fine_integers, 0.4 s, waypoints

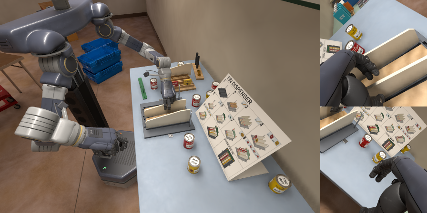R 336 -440 245, -1 0 -100, 86 51 -1, 59, tips 15 10 124, 24 83 125, 7 83 125, -10 40 66, -21 39 59. L 470 -43 97, 3 -5 -100, -32 94 -5, 35, tips 15 -22 124, 24 -72 125, 6 -72 126, -10 -40 63, -21 -39 58. Base. Camera 579 -688 720, -16 70 -69, 98 17 -5
33596,-43999,24508,-15597,-27207,59,5856,1496,964,12438,2418,8319,12530,653,8322,12533,-1030,4011,6610,-2115,3915,5941,46975,-4253,9700,-5141,30798,-782,3535,1457,-2156,12404,2413,-7182,12532,611,-7200,12550,-1014,-4040,6275,-2142,-3880,5773,0,0,0

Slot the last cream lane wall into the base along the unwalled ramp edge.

33596,-44000,24503,-15598,-27209,67,5874,1503,964,12439,2415,8378,12531,648,8390,12535,-1040,4015,6630,-2063,3836,5880,46938,-4241,11041,-5141,30797,-780,3552,1458,-2164,12406,2411,-7195,12530,608,-7210,12547,-1013,-4044,6576,-2065,-3890,5925,1,-6,2
